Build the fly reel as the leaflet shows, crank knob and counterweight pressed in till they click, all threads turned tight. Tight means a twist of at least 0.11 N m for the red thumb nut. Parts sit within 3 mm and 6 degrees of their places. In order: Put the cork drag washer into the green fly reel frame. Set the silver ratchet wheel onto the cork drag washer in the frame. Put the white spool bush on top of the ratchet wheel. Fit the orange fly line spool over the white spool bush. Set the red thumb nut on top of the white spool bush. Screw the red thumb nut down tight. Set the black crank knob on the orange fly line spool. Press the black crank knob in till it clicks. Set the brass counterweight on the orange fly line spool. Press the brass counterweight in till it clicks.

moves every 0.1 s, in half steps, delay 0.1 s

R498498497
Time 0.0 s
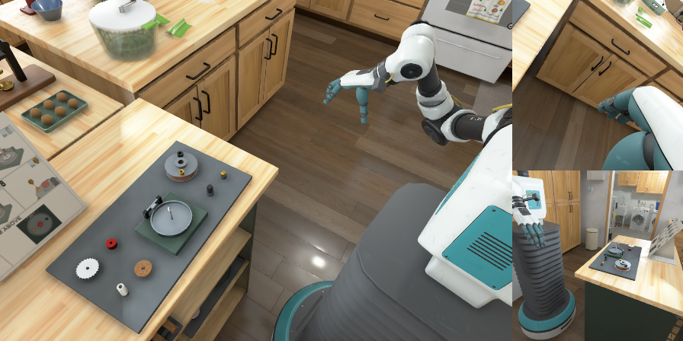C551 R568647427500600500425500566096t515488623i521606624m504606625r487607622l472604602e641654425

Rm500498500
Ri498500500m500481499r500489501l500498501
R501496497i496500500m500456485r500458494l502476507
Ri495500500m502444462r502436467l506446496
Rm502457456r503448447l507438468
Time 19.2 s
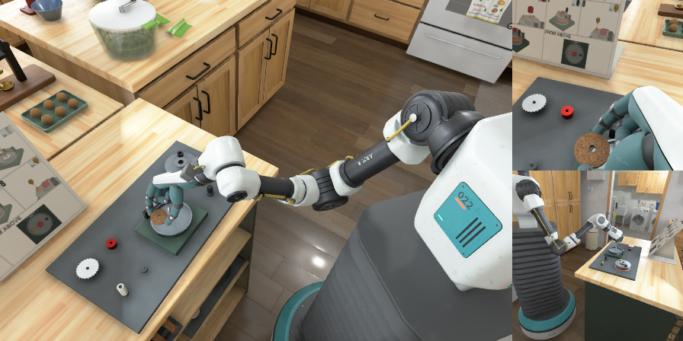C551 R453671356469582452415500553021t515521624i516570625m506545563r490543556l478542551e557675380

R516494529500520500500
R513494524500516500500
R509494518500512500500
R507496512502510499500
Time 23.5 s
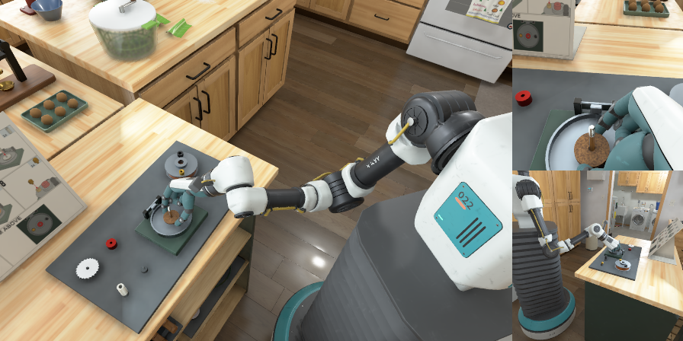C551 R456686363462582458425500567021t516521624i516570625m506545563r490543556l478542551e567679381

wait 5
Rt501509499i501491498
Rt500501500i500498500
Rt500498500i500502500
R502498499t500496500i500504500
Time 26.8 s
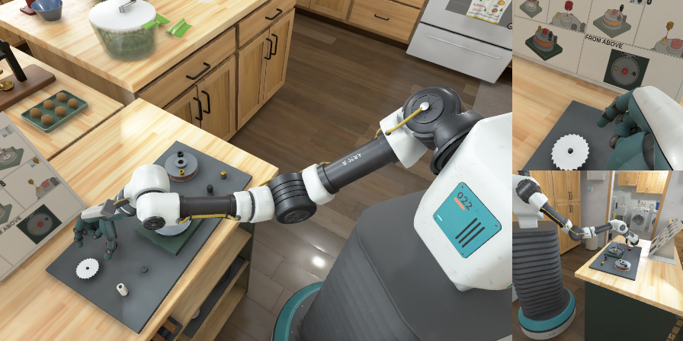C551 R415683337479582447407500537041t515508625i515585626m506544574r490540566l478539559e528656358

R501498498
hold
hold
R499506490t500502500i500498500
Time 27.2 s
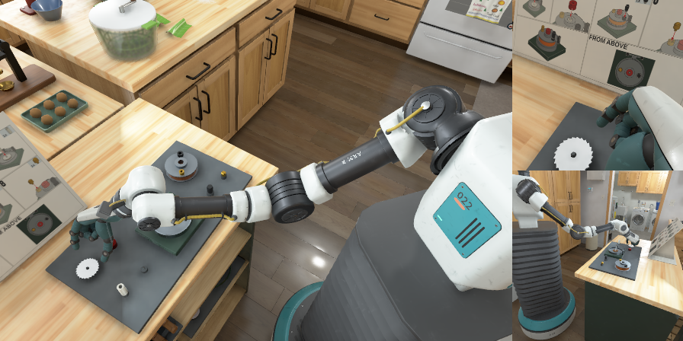C551 R414684336479582446407500536041t515508625i515585626m506544574r490540566l478539559e527655358

R495518483t500504500i500497500
R494522479t500502500i500498500
R497520480t500505500i500496500m500500499
R498518484t500499500i500501500m500499500
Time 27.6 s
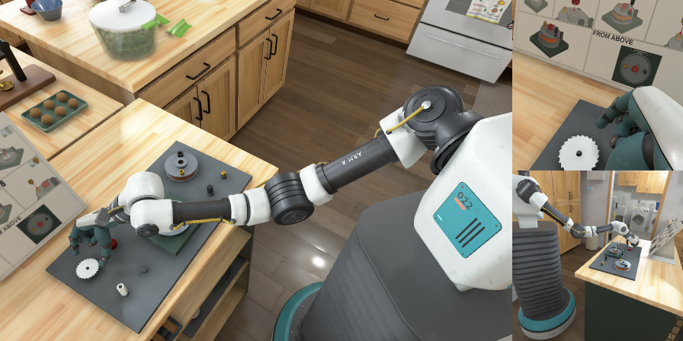C551 R413688333480582446407501536038t515511625i515583626m506544574r490540566l478539559e527654355

R498516486t500499500i500501500m500499500
R499510490m500500501
R500508492
R500502494
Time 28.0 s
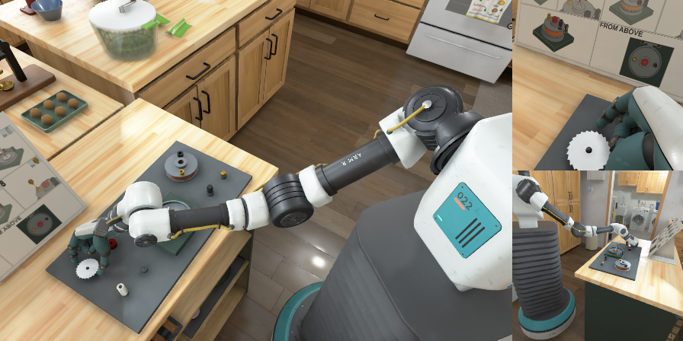C551 R412691331479582446407500537038t515510625i515583626m506543574r490540566l478539559e526652354

hold
hold
Rt500505500i500496500
hold
Ri500496500
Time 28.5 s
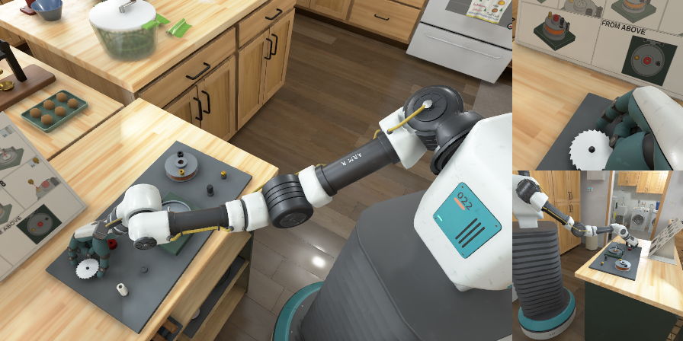C551 R412692330479582446407500537035t515512625i515582626m506543575r490540566l478539559e526652354

Rt500504500i500495500
Ri500495500
Rt500504500i500494500
Rt500504500i500494500
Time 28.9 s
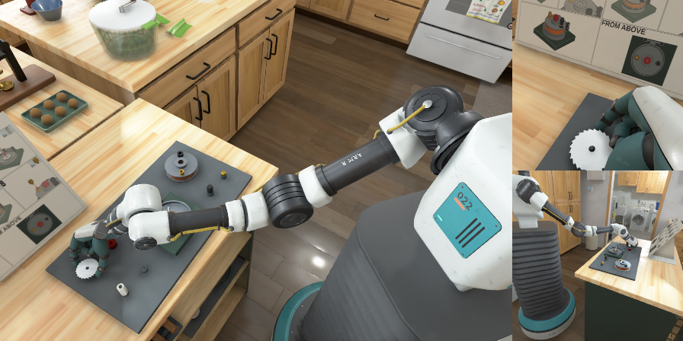C551 R412692330479582446407500537028t515516625i515576626m506543575r490540566l478539559e526652354

Rt500501500i500498500
Rt501506499i501493499m500500498r500500499l501500499
Rt501512498i502488497m500500497r500500497l501500497
Rt501515497i502485497m500500497
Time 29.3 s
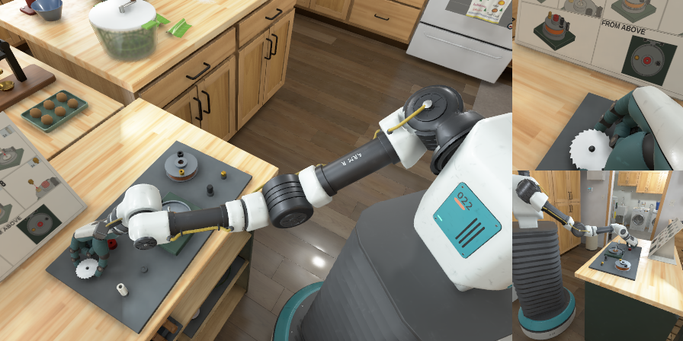C551 R412692330479582446407500537026t515517625i515574626m506544573r490540565l479539558e526652354

Rm500500497r500500497
Rt501516497i501485497m500500497r500500497l501500498
Rm500500497l501500498
Rm500500497r500500497l500500498
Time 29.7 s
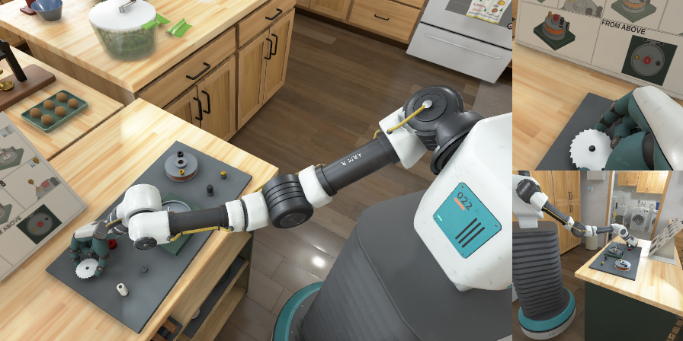C551 R412692330479582446407500537025t515518624i515573625m506544569r490540561l479540555e526652354

Rm500500497r500501497l500500498
R504492499
R504484499m500500497r500501498l500501498
R504470501
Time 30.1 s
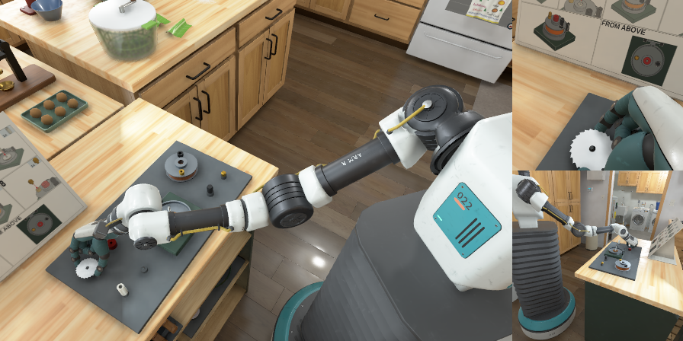C551 R412691330479582446407500537025t515518624i515573625m506544566r490540558l479540553e526652354

R505454503
R520442511501504502500m500501498r500501498l500501499
R543440528501510502500
R566446545500514500500
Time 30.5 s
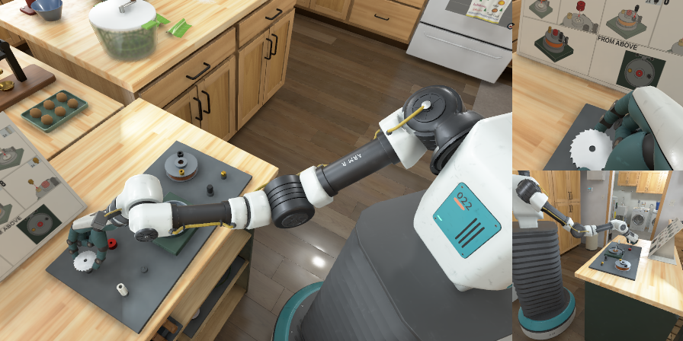C551 R416681333477582447408500540026t515518624i515573625m506544564r490541557l478541552e529657356

R581452555500516500500m500501499r499502499l500501499
R589460561500518500500
R589468561500520500500
R584474558499518498500
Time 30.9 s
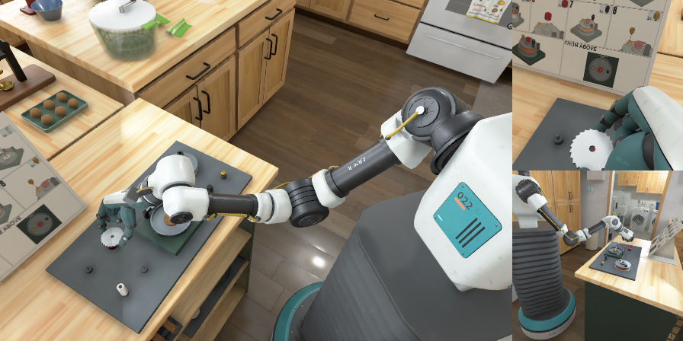C551 R432673345470582451414499551026t515518624i515573625m506545563r490543556l478542551e541668364

R580482553499516498500
R573488549500516500500
R566492545500514500500
R556492539500512500500
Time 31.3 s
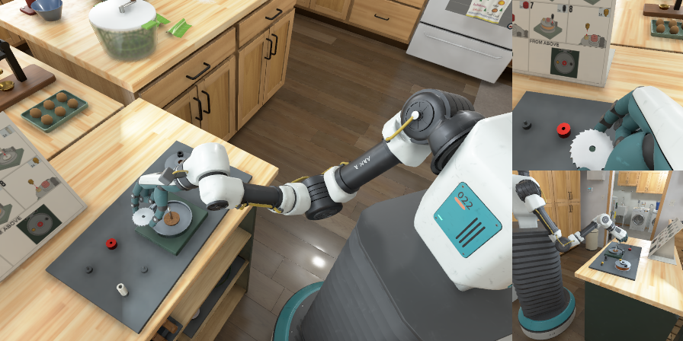C551 R447671356465582454421500561026t515518624i515573625m506545563r490543556l478542551e552674374

R548492533500510500500
R540494527500508500500
R534494520499506498500
R524496514499504498500
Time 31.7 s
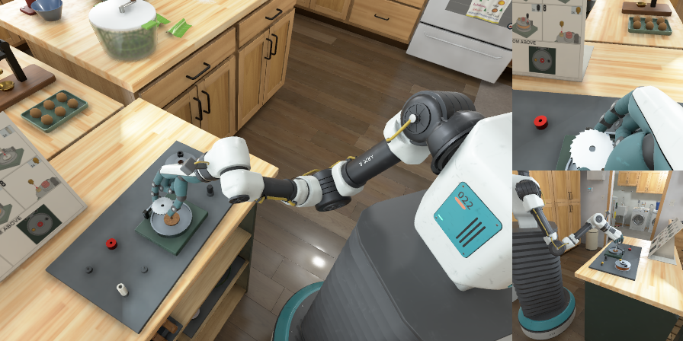C551 R455670362462582456424500566026t515518624i515573625m506545563r490543556l478542551e559676381

R512496505500502500500
hold
hold
hold
hold
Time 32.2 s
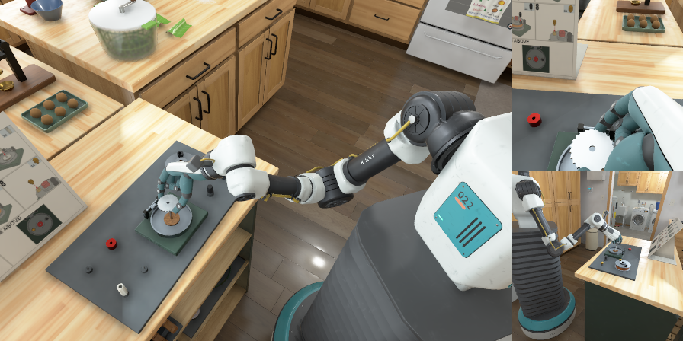C551 R456670363462582457425500566026t515518624i515573625m506545563r490543556l478542551e559676382

hold
R502500499
R502502499
R502506499
R501504498
R501506498
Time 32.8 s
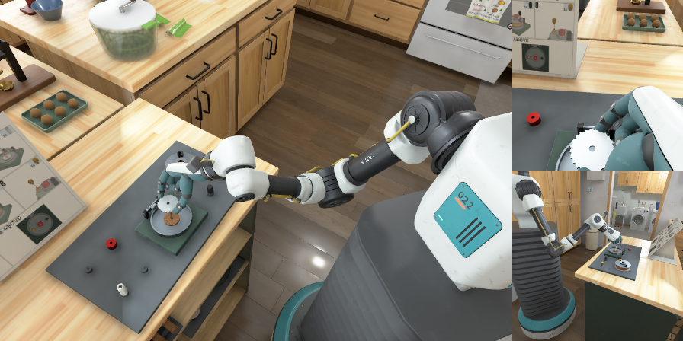C551 R456672363462582457425500566026t515518624i515573625m506545563r490543556l478542551e560676382

R501504498
R501508498
R501508498t500515497
R502508499
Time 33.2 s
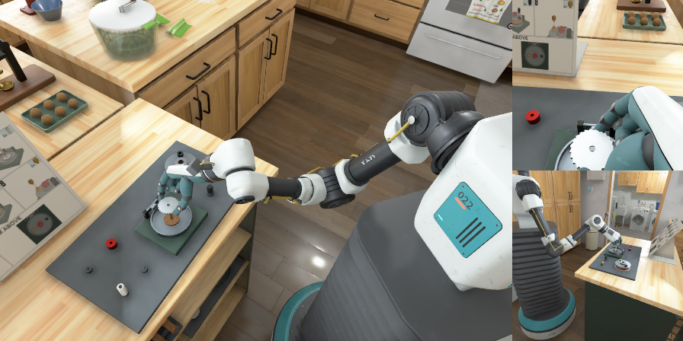C551 R456674363462582457425500566026t515518624i515573625m506545563r490543556l478542551e561677382

R502508499
R502508499
R503508497
R503508497
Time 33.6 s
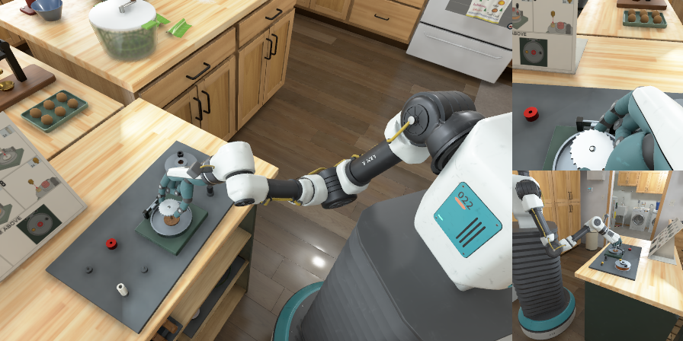C551 R456676363462582457425500566026t514518624i515573625m506545563r490543556l478542551e562677382

R501508498
R501510498
R502508499
R502508499
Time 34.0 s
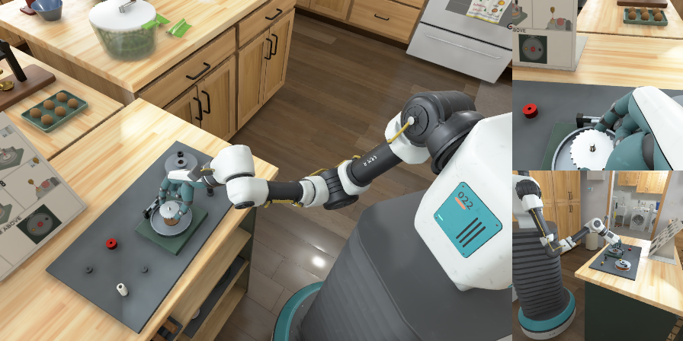C551 R456679363462582456425500566026t514518624i515573625m506545563r490543556l478542551e564678382

R502508499
R501508498
R501508498
R501508498
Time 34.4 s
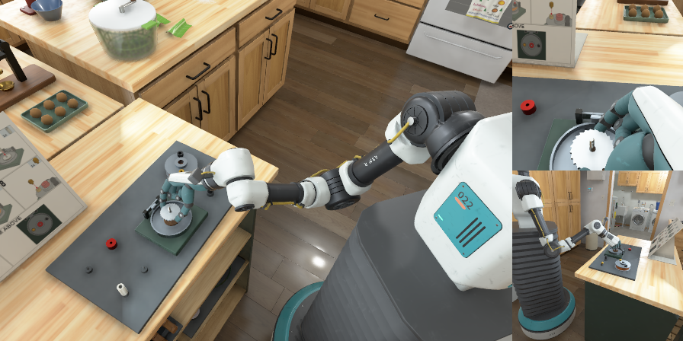C551 R456681363462581456425500566026t514518624i515573625m506545563r490543556l478542551e565678382

R504510499
R502510499
R502508499
R501508498
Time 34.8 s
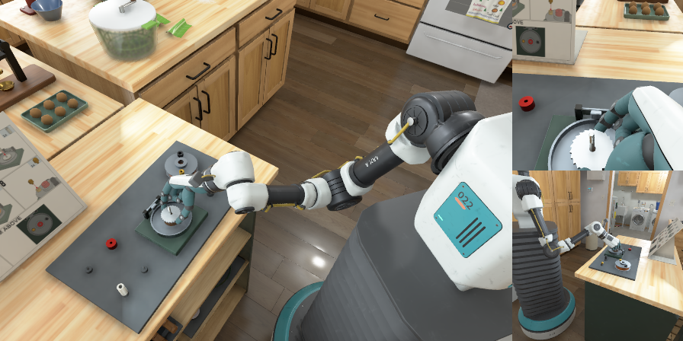C551 R456684363462582457425500566026t514518624i515573625m506545563r490543556l478542551e566678382

R501508498
R501508498
R502506499
R502504499
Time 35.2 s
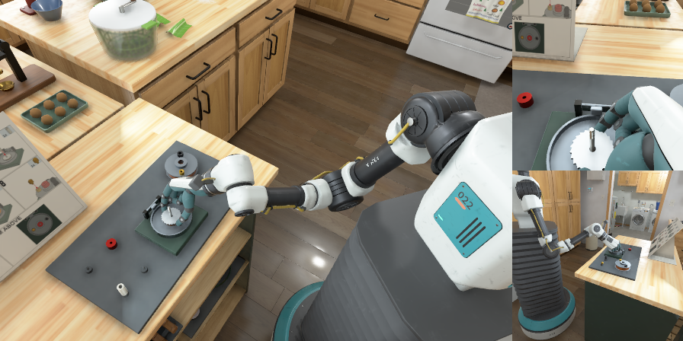C551 R456686363462582457425500566026t514518624i515573625m506545563r490543556l478542551e567679382

hold
hold
R501500498t500508499i501492499
Rt499500500i500499500
